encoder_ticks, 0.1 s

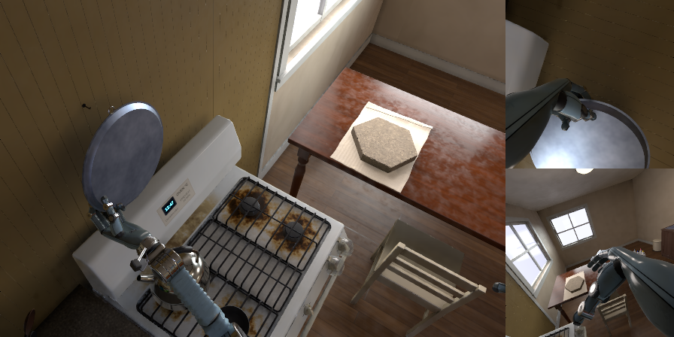R joints 103 42 -11 99 52 -115 102, 482 -47 725, 31 77 -55, 92 -38 -1, 108, tips 16 23 126, 25 155 127, 7 155 127, -11 156 122, -28 156 103. L joints 32 35 75 90 -23 -30 149, 254 847 468, 42 50 76, 22 -87 45, 0, tips 18 -86 124, 25 -100 125, 8 -100 127, -11 -103 122, -21 -65 83. Torso joints 527. Camera -59 264 1351, 56 28 -78, 53 -85 8
3224,2520,1918,3170,2643,739,3209,108,16,23,126,25,155,127,7,155,127,-11,156,122,-28,156,103,2409,2449,2902,3077,1790,1703,3740,0,18,-86,124,25,-100,125,8,-100,127,-11,-103,122,-21,-65,83,527

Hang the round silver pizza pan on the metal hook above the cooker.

3226,2521,1919,3168,2644,739,3208,108,16,23,126,25,155,127,7,155,127,-11,156,122,-28,156,103,2395,2468,2918,3064,1818,1700,3743,0,21,-94,120,24,-94,122,7,-93,125,-11,-94,120,-20,-66,83,526
